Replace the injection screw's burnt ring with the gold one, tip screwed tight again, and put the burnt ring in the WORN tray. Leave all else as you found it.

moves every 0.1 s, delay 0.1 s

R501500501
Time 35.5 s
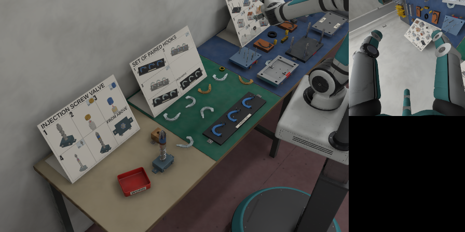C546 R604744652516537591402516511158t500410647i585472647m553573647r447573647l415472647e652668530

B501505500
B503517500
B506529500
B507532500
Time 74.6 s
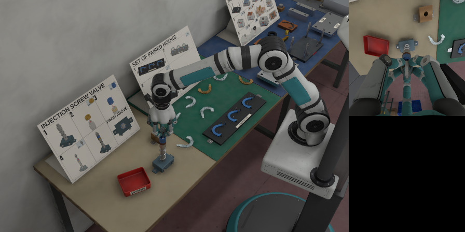C546 R486822538500600500596500473024t500479646i519493646m512516646r489516645l482494646e581722535

R499485517500504506500t500513493i480504489m489486490r511488491l516504491
R499497526501506511500t500515492i478505487m487484488r512486489l519505489
R499505529501507515500i477505486m487483488r513485489
R499509529501507516500
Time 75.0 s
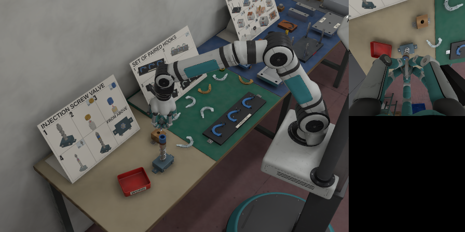C546 R484816545491600501594509468024t500480645i519493646m512516645r489516645l482494646e586719537

R499512528502507517500
R498515528502507516500
R498521531502508513500
R497527534501509508500
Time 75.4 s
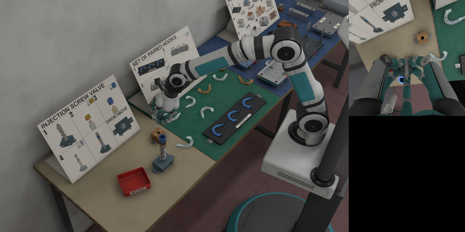C546 R482822557468595505585531458024t500480645i519493646m512516645r489516645l482494645e592715540

R497530531499508499500
R496530527497507489500
R496528521496506484500
R497528516495504484500
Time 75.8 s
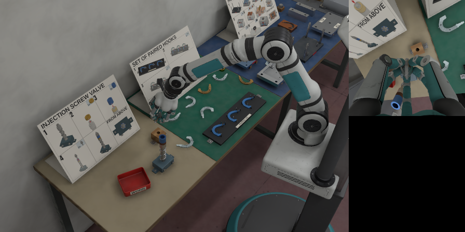C546 R480835571470595507580530448024t500480645i519493646m512516645r489516645l482494645e584721545

R499529512495503484500
R500529509496503485500
R500525506498502489500
R500519503499501494500
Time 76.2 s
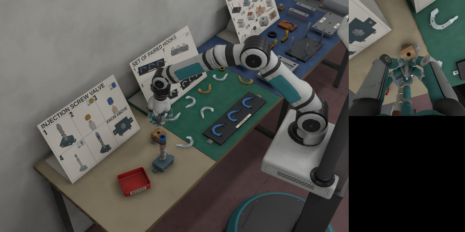C546 R480848576494600502582506442024t500480645i519493646m512516645r489516645l482494645e569734551

R501510501499501497500
hold
Rt500516491i477506485m486484488r512485489l519504488
hold
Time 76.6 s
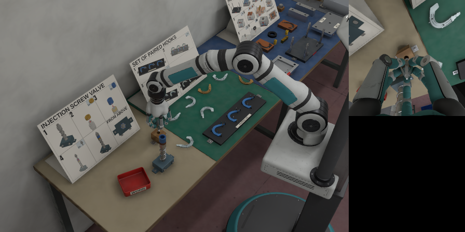C546 R480854577501600500581500441024t500480645i519493646m512516645r489516645l482494645e565740553

R501499500
R500505500
R499511499
R500516499
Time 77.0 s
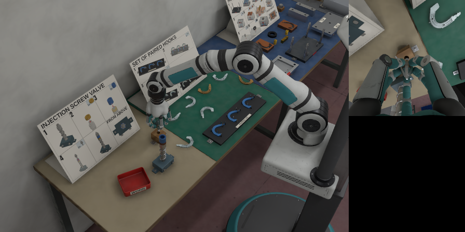C546 R479854577500600500581500441024t500480645i519494645m512516645r488515645l482494645e564740553

R501518500
R502518500
R502514500
R501507500
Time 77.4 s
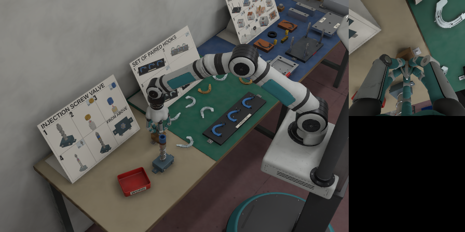C546 R479863576500600500581500441024t500480645i519494645m512516645r488515645l482494645e562744553

hold
hold
hold
Rt500508496i488502494m493491495r507493495l510503495
Rt500499500i499500500m500499500r500499500l501500500
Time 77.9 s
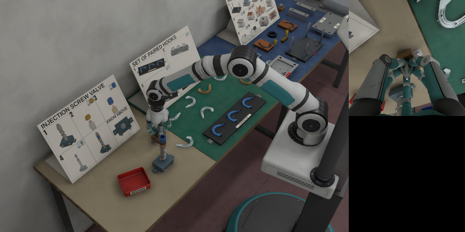C546 R479865576500600500581500441024t500480645i519494645m512516645r488515645l482494645e561745553

Ri501500500m500501500r500501500l499500500
hold
R502499500t500500499i500500499m500501499r500500499l500500499
Rt500499499i500500499r500501499l499500499
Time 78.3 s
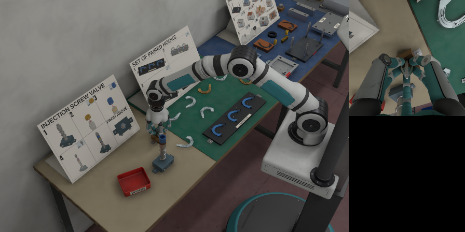C546 R479865576500600500581500441028t500478646i521494646m513518646r487517646l480493646e561745553

Rt500495500i504498500m503504500r497504500l495498500
Rt500492500i507497500m505506500r495507500l492497500
Rt500494501m504505501r496506501l493498501
Rt500497501i504499501
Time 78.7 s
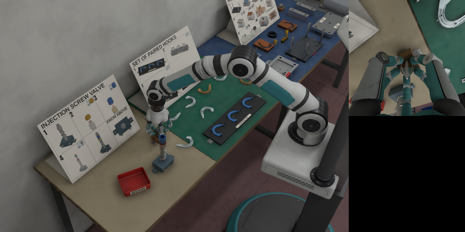C546 R479865576500600500581500441041t500471645i527491646m517523646r483522645l474491646e561745553

R501495501
R501486501
R501475500500500501500
R502466499500500503500m500501500
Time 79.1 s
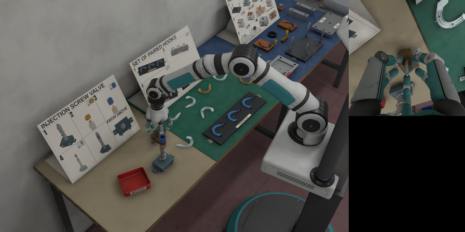C546 R479861576500600500581500441043t500470646i528491647m517523646r483524646l472491646e562744553

R503460497502500507500
R504459493503500512500
R505462488504500516500
R505467485504501518500
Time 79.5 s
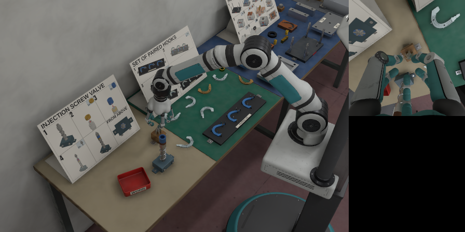C546 R479845574487599503580513441043t500470646i528491647m517524646r483524646l472491646e571732550

R506469480503500518500
R507469475503499517500
R507468469501499510500
R507469464498498499500
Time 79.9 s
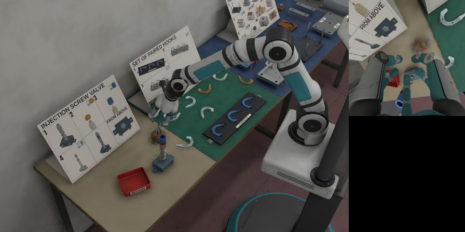C546 R481831565462592508574536443043t500470646i528491647m517524646r483524646l472491646e587719543

R506475464496497490500
R505481467496497484500
R505489468497497482500
R504496468498496482500
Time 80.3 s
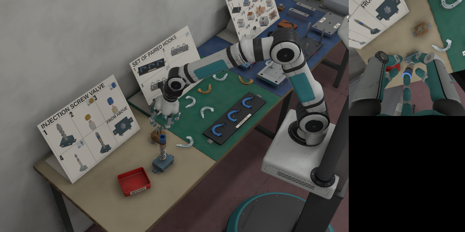C546 R484822549477597503580521444043t500470646i528491647m517524646r483524646l472491646e591716538

R504508472498497483500
R504521481498498486500
R503526490499499491500
R502523497
